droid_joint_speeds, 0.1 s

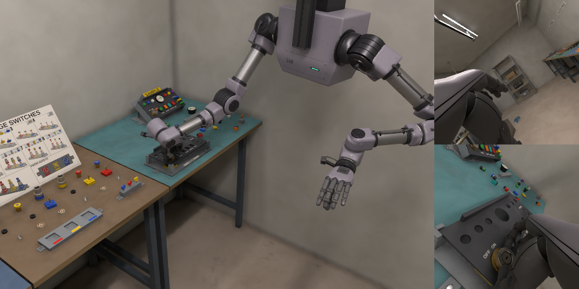R joints 29 5 50 -13 -112 149, 442 -394 60, -1 0 -100, -90 -43 0, 17, tips 16 24 108, 23 67 110, 5 45 62, -12 43 55, -28 40 51. L joints -38 49 137 141 53 -96, 379 374 228, 60 22 -77, -72 -26 -64, 96, tips 15 12 123, 26 -105 124, 5 -106 125, -16 -106 122, -40 -102 103. Torso joints 604. Base. Camera 1256 893 981, -56 -67 -49, -77 64 1

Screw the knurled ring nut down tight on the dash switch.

[0.01, 0.00, -0.02, -0.01, 0.01, -0.02, 0.98, -0.013, -0.067, 0.020, 0.005, 0.079, 0.035, 0.000, -0.012, 0.013, -0.001, -0.012, 0.013, 0.000, 0.000, 0.000, 0.00, 0.00, 0.00, 0.00, 0.00, 0.00, 0.00, 0.000, 0.000, 0.000, 0.000, 0.000, 0.000, 0.000, 0.000, 0.000, 0.000, 0.000, 0.000, 0.000, 0.000, 0.000, 0.000, 0.000, 0.000, 0.00]
